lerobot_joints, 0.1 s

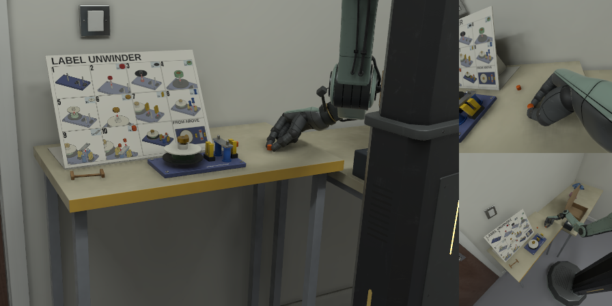R joints 51 18 61 58 -79 -36, 541 -229 866, 13 71 -69, 98 -18 0, 1, tips 22 42 148, 22 70 150, 8 54 77, -14 51 68. Torso joints 772. Base. Camera -688 893 1372, 75 -59 -31, -61 -79 4
{"j1.pos": 51.2, "j2.pos": 18.4, "j3.pos": 60.5, "j4.pos": 57.6, "j5.pos": -79.5, "j6.pos": -36.0, "grip.pos": 1, "thumb_x.pos": 21.6, "thumb_y.pos": 41.9, "thumb_z.pos": 148.3, "index_x.pos": 21.5, "index_y.pos": 70.0, "index_z.pos": 150.3, "middle_x.pos": 8.0, "middle_y.pos": 54.2, "middle_z.pos": 76.7, "ring_x.pos": -13.9, "ring_y.pos": 51.3, "ring_z.pos": 67.5, "t1.pos": 771.6, "forward.pos": 0.0, "left.pos": 0.0, "turn_left.pos": 0.0}

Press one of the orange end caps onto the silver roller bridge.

{"j1.pos": 51.2, "j2.pos": 18.4, "j3.pos": 60.5, "j4.pos": 57.5, "j5.pos": -79.4, "j6.pos": -36.0, "grip.pos": 0, "thumb_x.pos": 21.1, "thumb_y.pos": 53.5, "thumb_z.pos": 144.8, "index_x.pos": 23.0, "index_y.pos": 58.5, "index_z.pos": 146.8, "middle_x.pos": 8.0, "middle_y.pos": 53.7, "middle_z.pos": 76.2, "ring_x.pos": -13.9, "ring_y.pos": 50.5, "ring_z.pos": 68.1, "t1.pos": 771.4, "forward.pos": 0.0, "left.pos": 0.0, "turn_left.pos": 0.0}
